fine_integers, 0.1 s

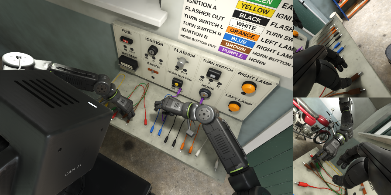R 440 -14 171, 7 49 -87, -10 87 49, 21, tips 13 22 104, 20 56 105, 6 56 105, -8 33 56, -18 32 50. L 393 139 64, 0 0 -100, -10 100 0, 22, tips 12 -22 105, 20 -56 106, 5 -56 106, -8 -33 55, -18 -33 50. Base. Camera 80 -153 868, 47 27 -84, 49 -87 -1
43981,-1419,17086,-1185,29437,7740,2126,1266,2219,10435,1999,5597,10516,561,5612,10501,-810,3337,5582,-1822,3244,5005,39299,13913,6384,1494,-31333,-21,2186,1229,-2192,10482,1956,-5630,10554,542,-5644,10571,-798,-3347,5504,-1794,-3269,4990,0,0,0

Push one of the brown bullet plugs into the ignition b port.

43953,-813,17136,-1172,29414,7766,2110,1309,2156,10458,2000,5585,10512,579,5661,10503,-813,3332,5576,-1809,3294,4957,39380,13265,5621,1303,-31362,5,2180,1228,-2202,10482,1953,-5636,10553,535,-5679,10569,-798,-3350,5421,-1720,-3258,4927,3,-1,0
